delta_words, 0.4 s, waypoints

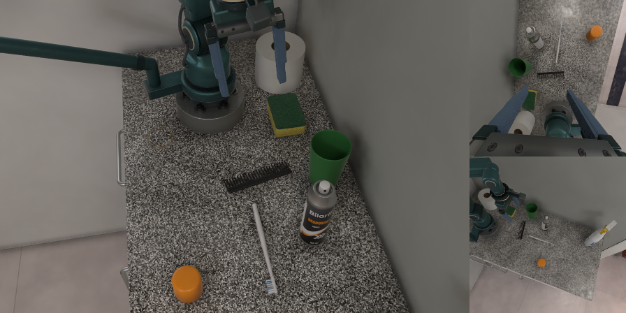R 24 488 538, 14 99 -9, -97 12 -21, 80. Camera 735, -1 78 62, 100 1 0

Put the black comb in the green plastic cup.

R left 16 down 47 near 9 tipaway 16 cw 18 tipright 5 close 5
